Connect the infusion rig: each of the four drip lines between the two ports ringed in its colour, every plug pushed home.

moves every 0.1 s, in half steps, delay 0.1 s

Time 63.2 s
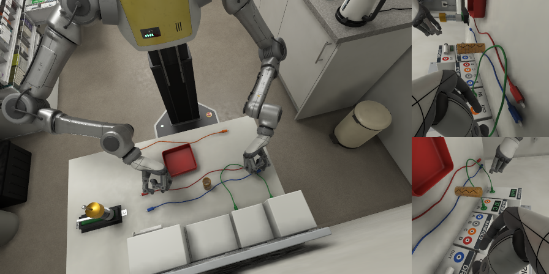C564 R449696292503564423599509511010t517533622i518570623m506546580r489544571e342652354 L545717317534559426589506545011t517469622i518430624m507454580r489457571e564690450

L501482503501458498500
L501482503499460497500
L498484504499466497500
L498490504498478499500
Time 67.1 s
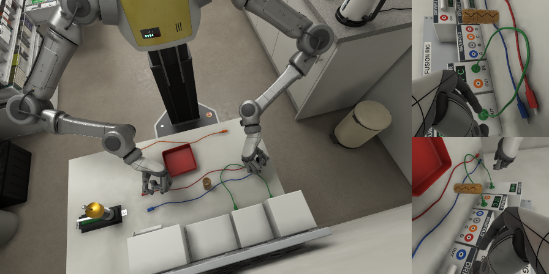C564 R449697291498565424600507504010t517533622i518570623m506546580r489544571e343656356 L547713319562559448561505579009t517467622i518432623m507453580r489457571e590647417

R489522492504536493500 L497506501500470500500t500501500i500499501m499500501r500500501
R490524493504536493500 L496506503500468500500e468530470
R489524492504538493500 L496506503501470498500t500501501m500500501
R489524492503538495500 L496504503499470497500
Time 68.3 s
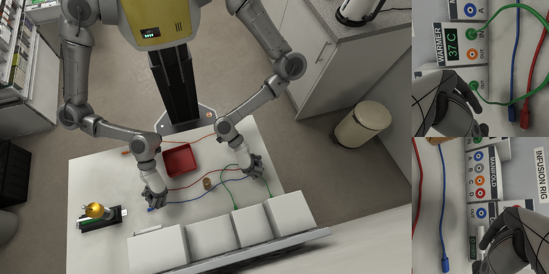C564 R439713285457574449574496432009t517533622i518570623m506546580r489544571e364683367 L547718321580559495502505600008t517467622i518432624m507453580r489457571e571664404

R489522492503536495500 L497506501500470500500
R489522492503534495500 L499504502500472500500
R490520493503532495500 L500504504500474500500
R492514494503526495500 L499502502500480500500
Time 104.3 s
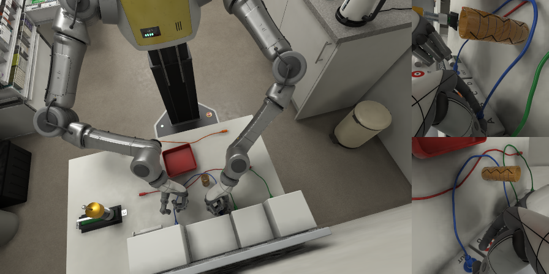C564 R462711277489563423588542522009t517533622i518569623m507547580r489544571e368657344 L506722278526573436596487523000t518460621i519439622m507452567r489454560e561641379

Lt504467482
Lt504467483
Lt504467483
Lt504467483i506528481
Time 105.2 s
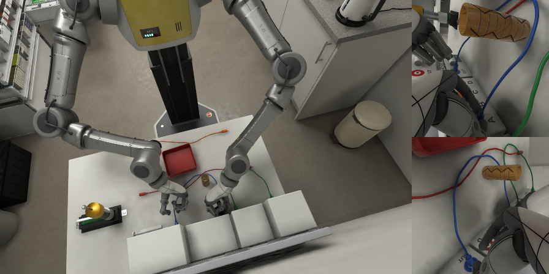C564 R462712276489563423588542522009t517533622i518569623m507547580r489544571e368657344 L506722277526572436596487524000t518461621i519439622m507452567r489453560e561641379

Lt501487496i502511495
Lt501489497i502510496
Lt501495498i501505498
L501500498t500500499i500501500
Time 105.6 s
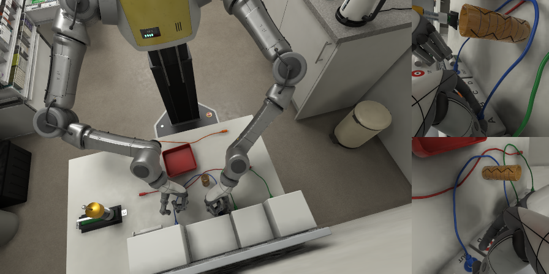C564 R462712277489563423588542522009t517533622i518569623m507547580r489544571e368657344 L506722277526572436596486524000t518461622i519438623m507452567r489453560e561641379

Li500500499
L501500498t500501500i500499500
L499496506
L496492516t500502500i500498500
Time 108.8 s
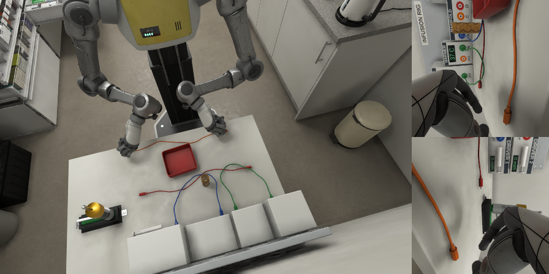C564 R398721344422559479523495403009t517533622i518569623m507547580r489544571e358701422 L512720370581559504492505600009t517468623i519431623m507453580r489456571e542700438

hold
hold
R499510502 L499510502
R499522502 L499522502e490506520
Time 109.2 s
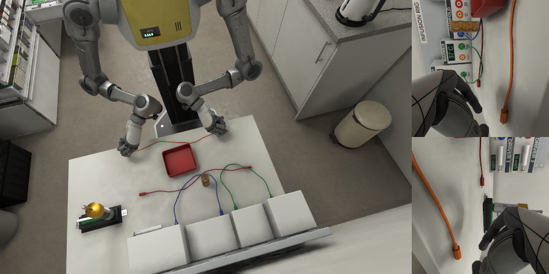C564 R398721345422559479523495403009t517533622i518569623m507547580r489544571e359702424 L512721370581559505491505599009t517468623i519431623m507453580r489456571e541701439

R499532502 L499532502e481512533
R499534502498498499500 L501534503e478514538
R499532502 L501530503e481512533
R498526504 L499524502e484508526
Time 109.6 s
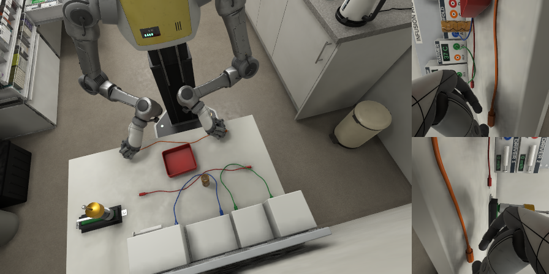C564 R398728345422559478524494403009t517533622i518569623m507547580r489544571e358702425 L512728370581559505491505599009t517468623i519431623m507453580r489456571e537703444

R501518503 L499518502e487506520
R501514503 L502514501e489504517
L501508503e494502512
Le497502505
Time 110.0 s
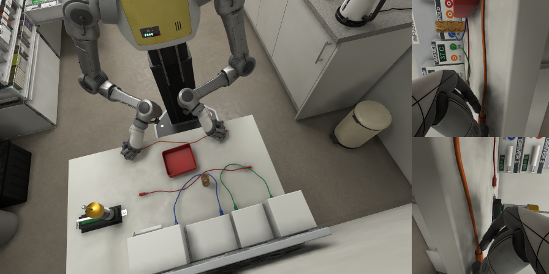C564 R398731345422558477524494403010t517532622i518569623m507547580r489544571e358702426 L512731370581559505491505599009t517468622i519431623m507453580r489456571e534704448

R502506501
hold
Rt500501501i500499501 Lt500499500
Rt500504501i500496501 Lt501495500i500504500
hold
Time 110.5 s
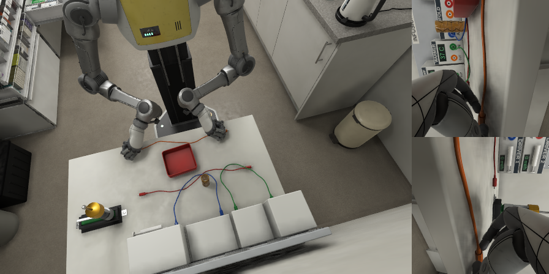C564 R398731345422559477524494403010t517532622i518569623m507547580r489544571e358702425 L512731370581559504491505599009t517467622i519431623m507453580r489456571e534704449

Rt501505500i501494500 Li500504500
Rt501506500i501494500 Lt501495500i501504500
Ri501494500 Li501504500
Ri501493499 Lt501495500i500504500
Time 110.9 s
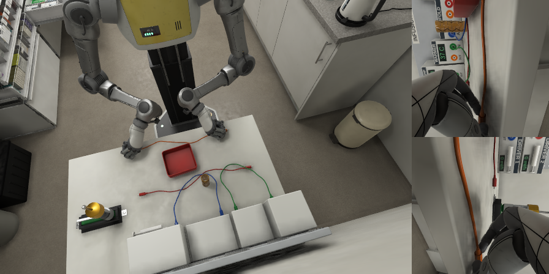C564 R398731345422559477524494403006t517534623i519564625m507547580r489544571e358702426 L512731371581559504491505599005t517466622i519436623m507453580r489456571e534704449

Rt501506500i501493499 L501506498t501495500i500505500
Rt501503499i501496498 Lt501495500i500505500
Rt501508497i502492495m500500499r500500498 Lt500497499i500502499
Rt501512496i502488493m500500496r500500497 Lt501493498i501505497m500500498r500500498
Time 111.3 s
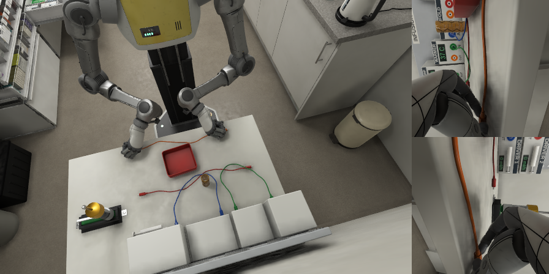C564 R398731345422559477524494403002t517536623i519562626m507547580r489544571e358702425 L511731370581559504491505599003t517465623i519439624m507453580r489456571e533704449

Rt501513496i502487493r500500497 Lt501488496i502509495m500500496r500500497
Rt501512496m500500497r500500497 Lt501487496i502510495r500500497
Rt501512496m500500497r500500497 Lt501487496m500500497r500500497
Rt501512496m500500497r500500497 L501504498t501487496m500500497r500500497
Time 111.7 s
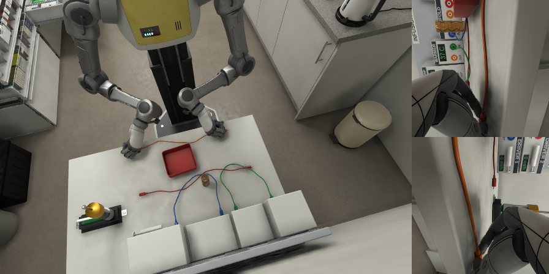C564 R398731345422559477524494403000t518537622i519560624m507547576r489544568e358702426 L512731370581559504491505599001t517464622i519441623m507453577r489456569e534704449

R499498502t501512496m500500497r500500497 L501496498t501487496m500500497r500500497e497502505
R499486502t501512496m500500497r500501497 L500486500t501487496m500500497r500499497e490504511
R500474500t501512496m500500497r500501497 L500472500t501489497i501507497m500500497r500499497e482504518
R501466503t501509497i502492496m500500497 L501466503t501493498i501504499m500500497r500499497e476504519
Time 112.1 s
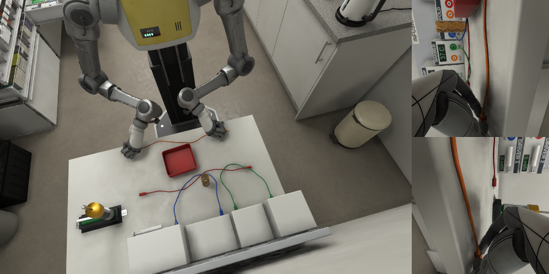C564 R398729344422559478524495403000t518537622i519560624m507547571r489544563e358702425 L512729370581559505491505599000t517463622i519441623m507453573r489456564e532705451

R500474504t500506498i501495498m500501497r500501498 L500476504t500495498i500503499m500500497r500499497e483504516
Rt500506498 Lt501493497i501505497m500499497
Rt500506499r500502499 Lt500495498i500504498r500499499
Lm500499499
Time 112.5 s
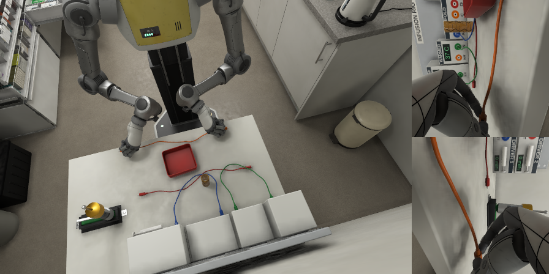C564 R398725345422559477524494403001t517537622i519561624m507548568r489545561e358701425 L512725370581559504491505599001t517463622i519440623m507452569r489454561e529706453

hold
hold
R504484502500496500500 L499486502498506499500e496502512
R507466499500490500500 L500470500497510501500e493502521
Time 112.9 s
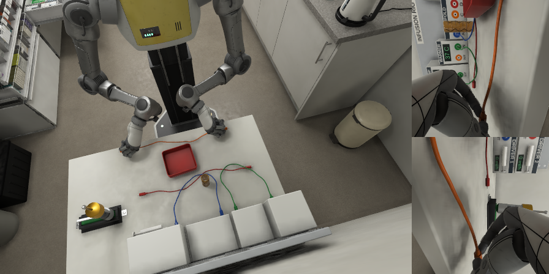C564 R398725345422559477524494403001t517537623i519561624m507548568r489547560e357701425 L512725370581559504491505599002t517463622i519439624m507452568r489454561e529706454

R513438496500480500500 L502446496497518501500e510498516
R521418490501472503500 L505428491496526503500e532492503
R534410482501466503500 L508418484496530503500t501494498i501505498e547488488
R548410473502464501500t501507497i501493497 L511416474496532503500t500493497i501506497e552484478
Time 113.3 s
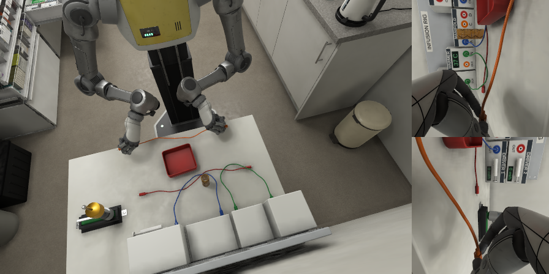C564 R401714343426559468536495407001t517537623i519561624m507548568r489547560e354700422 L512716368580560494503507600002t517463622i519439624m507452568r489454561e531705456

R560418466500464500500t501508497i502492497 L513420462495532502500t501492497i502507496e555482468
R568428461500464500500t501510496i502491496 L515426454495532502500t501490497i502508496e556478462
R575440456500464500500t501511496i502490495 L518434444495532502500t501489497i502509496r500499499e561474457
R581450452500464500500t501512496i501489494 L520442436496532503500t501488496i501510495e565468457
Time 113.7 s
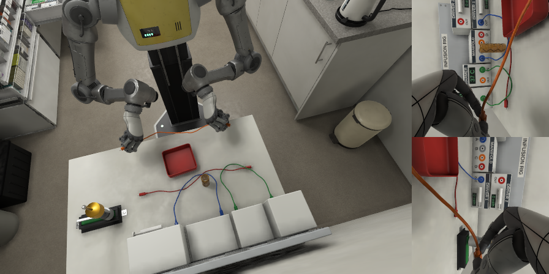C564 R414696334437558449561496421001t518538622i520561624m507548568r489547560e357699404 L514698358574561472528510595001t517463622i520440623m507452568r489454561e545700447

R585462449500464500500t501512496i501488494 L521454430495532504500t501489496e569462459
R587470446502464501500t501512495 L522462423494534503500t501489496
R588480444502464501500t501512495 L524476420494534503500t501489496
R589486442500462500500t501512495 L525486416494534503500t501489496
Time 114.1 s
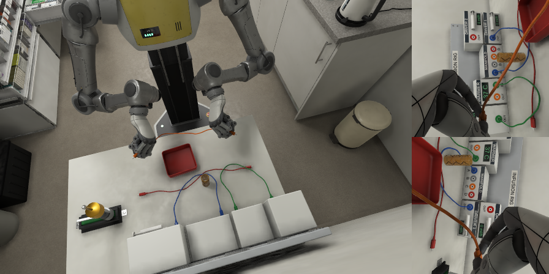C564 R433689322451558435579498439001t518538622i519560624m507548568r489547560e364696388 L518689342564561454549513586001t517463622i519440623m507452568r489453560e559692439

R589496441500462500500t501512496e515470431 L525498416495534504500t501489496
R588504440501462498500t501512496e512468434 L525506416495534504500t501489496
R583514440501464498500t501512496e511468440 L527516417495534504500t501489496
R581520439501462498500t501512495 L526526419495534504500t501489496
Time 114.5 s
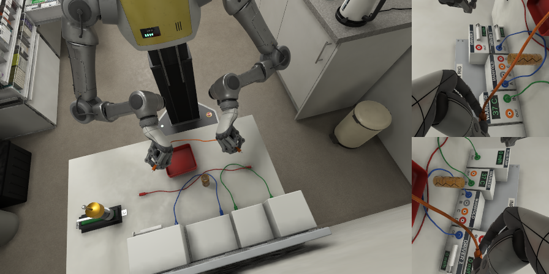C564 R450688311467558426591499458001t518538622i519560624m507548568r489547560e367691378 L522688326552561440565516574001t517463622i519440623m507452568r489453560e568684435

R580528438501462498500t501512495 L524536423495534504500t501489496
R578536437501462498500t501512495 L524544424495532504500t501489496
R573548439503462499500t501512496 L523552429495532504500t501489496i502510496
R568556438503462499500t501512496 L522560432495534504500t501489496
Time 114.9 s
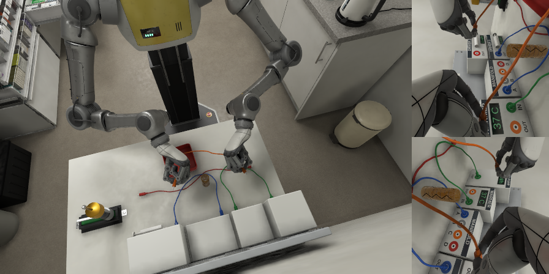C564 R467693297486558420598499483001t518538622i519560624m507548568r489547560e371685367 L526695309536560428580520557001t517463622i519440623m507452568r489453560e576676430

R558566440501462498500t501512496 L521566439495534504500t501489496
R552574444501462498500t501512495 L520570445495534504500t501489495
R538580448503464499500t501512495 L516574452495532504500t501489495
R528578456503468499500t501512495 L514572460496530503500t501489495
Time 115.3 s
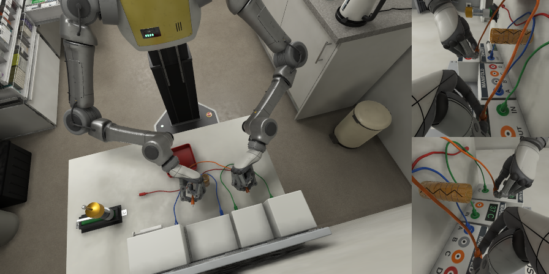C564 R482706285507559419600500509001t518538622i519560624m507548568r489547560e375678358 L529708295516558420590524536001t517463622i520440623m507452568r489453560e577670422

R515562467503474499500t501512496 L511556474497522501500t501488496
R507542479501482498500t501512496 L507534486499514502500t501488496
R498522490t501512496 L502516496500508500500t501490496i501508496m500499499
Rt501511496i502491495 Lt500494498i500504498
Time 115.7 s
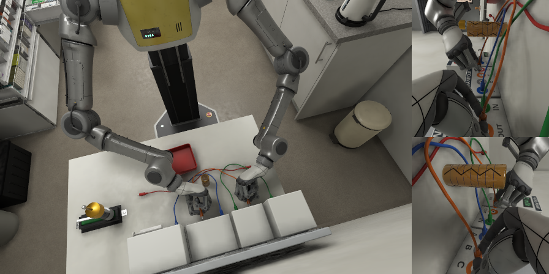C564 R487719277522560423596500527001t518538622i519560624m507548568r489547560e378672351 L531719288502556417594526520001t517463622i520440623m507452568r489453560e575667413

Rt500507498i501494498 Lt500495498i500503499
Rt500506498i501495498 Lm500500501r500501501
L497500501
Rt500506498 Lm500501501
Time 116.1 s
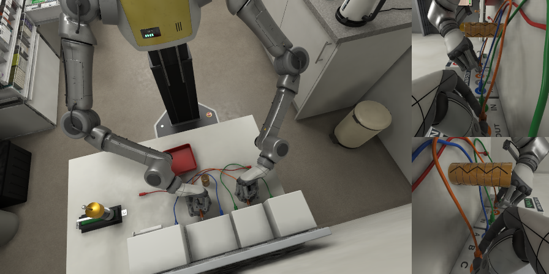C564 R487720277523560423596500528001t518537622i519561625m507548568r489547560e378672351 L531720288501556417595526518002t517463622i519439624m507451567r489453560e575666412

R497500501t500506498m500500501
hold
R496498503
hold
hold
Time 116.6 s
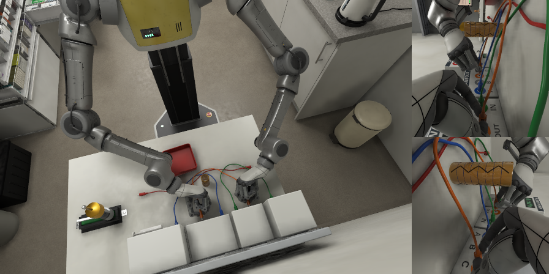C564 R487721277523560423596500528001t518537622i519561625m507548569r489547560e378672351 L531720288501556417595526519002t517463622i519439624m507452568r489454561e575666412

hold
R500498496504500502500t501510496i502490495m500500501r500499501 L499498497504494502500t501491497i502509496m500500501r500500501
R500498491507498504500t501515494i503485492 L501500494505490503500t501485494i503514492
R502496488t502519492i504482489m499500500 L500498491504492502500t502483493i503515491
R500498491502500501500t501517493i502484491m500500499 L502498492t501483493i502515492m500500499r500500499
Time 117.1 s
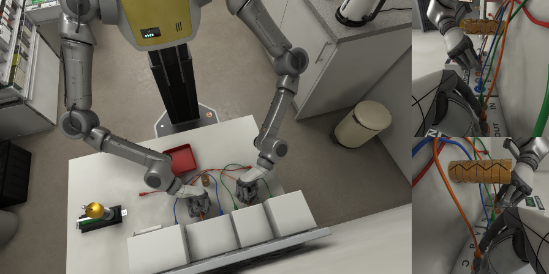C564 R487721275522562425596500528000t518538622i521560624m507548570r489546561e379668348 L531721287504558419594526523001t517463622i520440623m507452569r489454562e574667411

R500498496t502517493r499501499 L499496493t502483494
Rt502519492i503483491m500500499 L499498497t502483494
R501498498t502522490i503480488 Lt502481493i498515491r500499499
Rt503525488i503477485 Lt502482493m500499499
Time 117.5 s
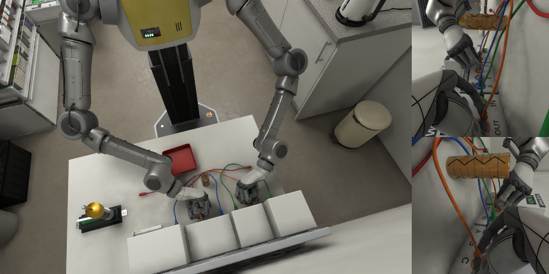C564 R487720274522562425596500528000t518538622i521560624m507548568r489547561e380667347 L532720286504558419593526524000t518462622i525441623m507452568r489454561e573667410

R502500496t503529486i504475482 L499498497t503480492i499517490
Rt504532484i506472480 L503498495t503477489i501521487
R502500496t505535481i507470477 L504498493t504473487i503524484
R501500494t505535481 Lt505470484i506526482
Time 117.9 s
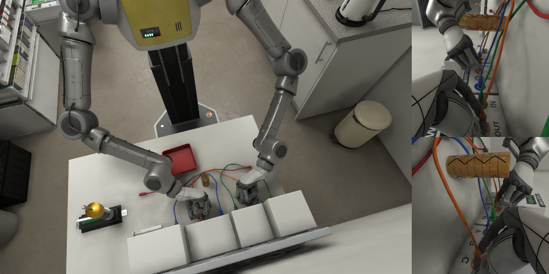C564 R487720274522562425596500528000t518538622i520560624m507548568r488547560e380667347 L531720286504559419594526524001t518462622i519440623m507451567r489453560e573667410

Rt505535481 L504500493t505467482i506529479
Rt505534481 Lt505466481i506530478
Rt505534481 Lt505466481
Rt505534481 Lt505466481
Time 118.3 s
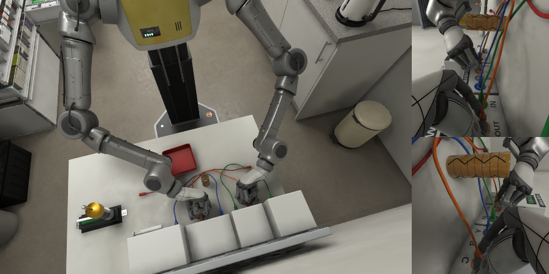C564 R487721274522562425596500528000t518538622i519560624m507548568r488547560e380667347 L531720286504559419594526524000t518462622i520440623m507451567r489453560e573667410

Rt505535481 Lt505466481
R504500493502504501500t505535481 L503500499t505466481
R503500490502506501500t505534481 L500498504t505466481
R503500490t505534481 L498498508t506466481i507530477
R503500490t505535481 L496498512t505468482i506529479
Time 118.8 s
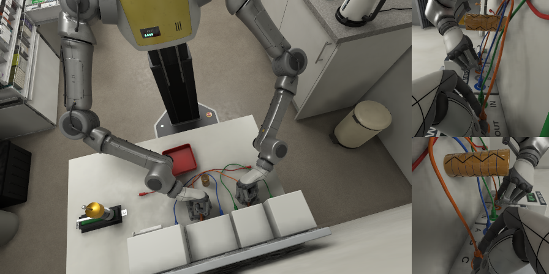C564 R487721273520563425597500526000t518538622i519560624m507548568r488547560e381668347 L531720286504558419594526524000t518462622i520440623m507451567r489453560e573667410

R502500488t505535481 Lt504473486i505524484m500500499r500500499
Rt505534481 Lt504478489i504520488m500499498r500499498
Rt505534481 Lt503483493i503515492
Rt505534481 L500500500t503483493i503514493m500501500r499500500
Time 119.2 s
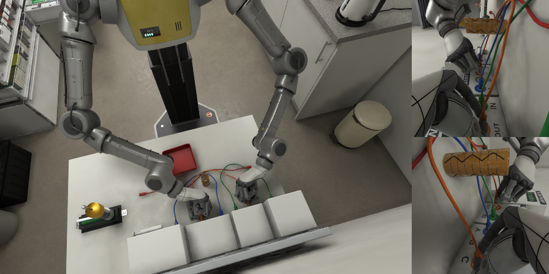C564 R487721273520563425597500526000t518538622i519560624m507548568r488547560e381668347 L531720287504558419594526524001t518462622i519440623m507450566r489453559e574667412

Rt504534482i507469475 Lt503483493m500501501r500500501
Rt504534482
Rt504534482 Li495515491m500500501
Rt504534482
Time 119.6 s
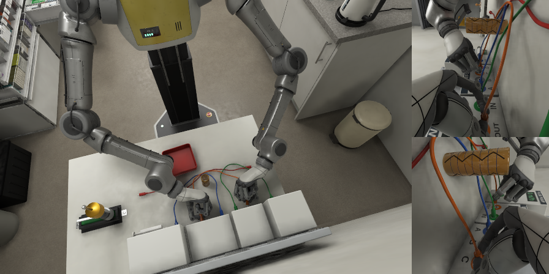C564 R487721273520563425597500526000t518538622i520560623m507548568r488547560e382668347 L531720287504558419594526524000t518461622i529442623m507451567r489453559e574667412

Rt504534482 L501500498
Rt504534482
Rt504534482 L498500499
Rt504534482i507469476 Lt504484493i501515492r500501501
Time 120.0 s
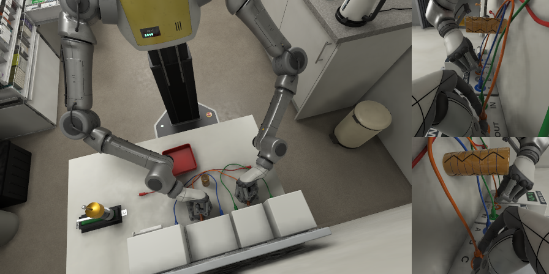C564 R487721273520563425597500526000t518538622i520560623m507548568r488547560e382668347 L531720287504558419594526524000t518462622i521440624m507451567r489453559e574667412

Rt504534482 Lt505484493
Rt504534482 Lt505484493
Rt504534482 Lt505483493
Rt504534482 L501500498498498499500t505483493i503514492
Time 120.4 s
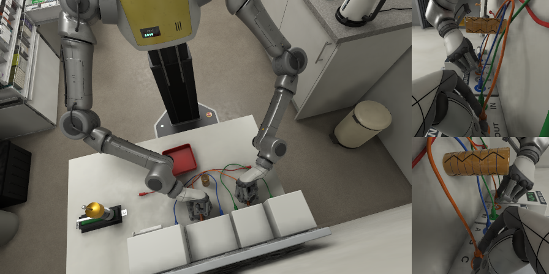C564 R487721273520563425597500526000t518538622i520560623m507548568r488547560e382668347 L531720287504558419594526524000t518462622i519440624m507451567r489453560e574667412

R502500488502502501500t504534482 L502500496496496498500t505483493
R503500486t504534482 L502500496496496498500t505484493i500515491
R502502483t504534482 L503498495t505484493i495516490
R503502481t504534482 L503500495498500499500t505484493
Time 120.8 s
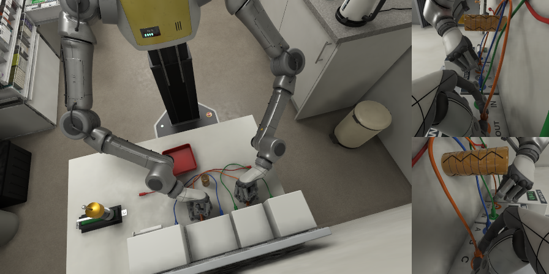C564 R488721273519564425597500525000t518538622i520560623m507548568r488547560e382668347 L531720287507557418593526525000t518462622i523440624m507451567r489453560e572669412

R503502481t504534482 L501500494t506484493i499516491
R501502485t504534482 L501500494t506483493i501514492
Rt504534482 L501500494t506483493
Rt504534482 L502500492t506481492i503515492
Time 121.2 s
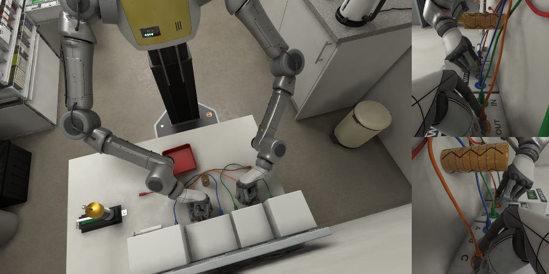C564 R488721272519564425597500525000t518538621i520560623m507548568r488547560e383667347 L532720286506556418593526525000t518462622i519440623m507451567r489453560e572669411

Rt504534482 L502502492t506478490i504519489
Rt504534482 L502500492t507475488i505522487
Rt504534482 Lt507472486i506525484
Rt504534482 Lt507469483i506527481
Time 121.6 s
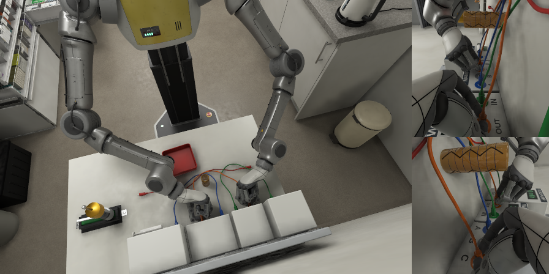C564 R488721272519564425597500525000t518538621i520560623m507548568r488547560e383667347 L532720285506556418593526525000t518462622i519440623m507451567r489453560e572669411

Rt504534482 Lt508466481i508530478
Rt504534482
R500502491t504534482 L501502494500498500500
R499498497t504534482 L503502490500496500500
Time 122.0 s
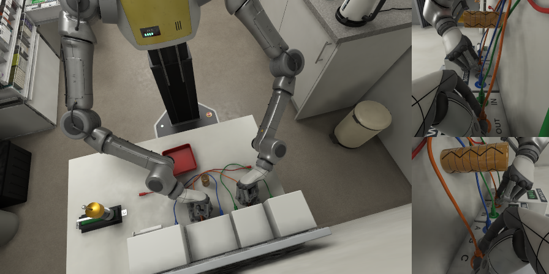C564 R488721272519564425597500525000t518538621i520560623m507548568r488547560e383667347 L532720285507556418593526525000t518462622i519440623m507451567r489453560e571669411

R498498499t504534482 L503502490
Rt504534482 L503500490498498499500
Rt504534482 L502500492
Rt504534482 L502502492
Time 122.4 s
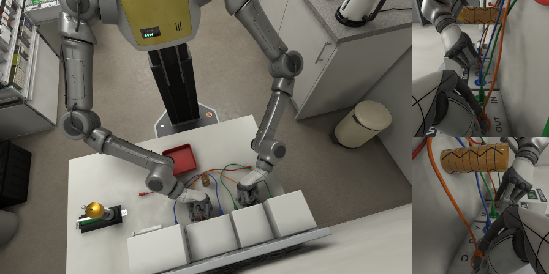C564 R488720272519564425597500525000t518538622i519560623m507548568r488547560e382667347 L532720284508556417593526526000t518462622i519440623m507451567r489453560e571670411

Rt504534481
Rt504534481
Rt504534481
Rt504534481
Rt504534481
Rt504531484i507471478 L503502490t507469483i506527481
Rt503529486i506473481 L504502488t507471485i506525483
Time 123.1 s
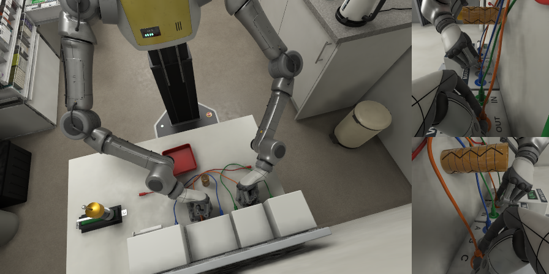C564 R488720272519564425597500525000t518538622i519560624m507548568r488547560e382667347 L532720284508555417593526526000t518462622i519440623m507451567r489453560e570670411

Rt503527487i506474482 Lt506473487i505524485
Rt503526488i505475484 L504502488t506474488i505523486
R497498501t503525488i505476484 L503502495t506475489i504522487
R497498505t503525489i505477485 L501500503t503476490i505523486
Rt503524489 L499500506t502477490
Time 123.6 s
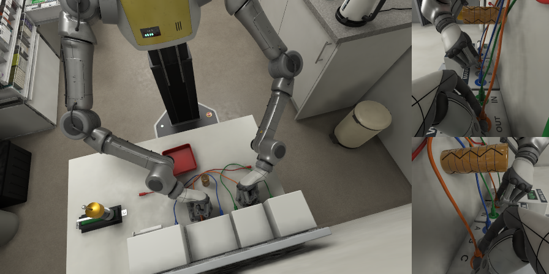C564 R488720272519564425597500525000t518538622i519560624m507548568r488547560e382667347 L532720284508555417593526526000t518462622i520440623m507451567r489453560e570670411

Rt502521491i504479487 Lt502477490i504522486
R495498504t502522490 Lt503477489
Rt503523489i505478485 Lt503477489
Rt502522490i504479486 Lt502478490i504520487
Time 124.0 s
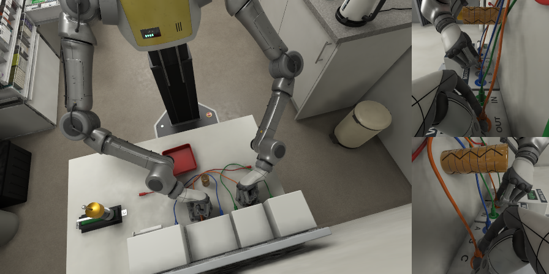C564 R488720272519564425597500525000t518538622i519560624m507548568r488547560e381668347 L532720284508555417593526526000t518462622i520440623m507451567r489453560e571671412

Rt501511496i502489494 Lt501489496i502510495
R496498503t500499500i501500500 L499500502t500501500i500501500
R497498501i500501500 Li500499500
R498498499t500499500 L500500500t500501500
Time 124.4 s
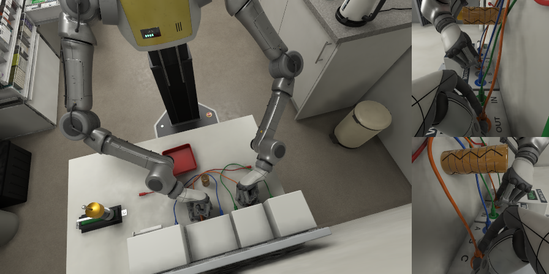C564 R488720273519564425597500525002t517537622i520561624m507548568r488547560e381668347 L532720284508556417593526526002t517463622i520439624m507451567r489453560e571671412

R497496505t500499500i500500499 L499498506i500499500
R496492516t500499500i500501500 L496492516t500501500i500499500
R490480528500502500500t499495500i499505500m500500501r500499501 L494480529500498500500t499505500i499495500m500500501r500501501
R487462538500504500500i498507499m500499506r500498505 L491462538500496500500t499506500i498492499m500501506r500502505
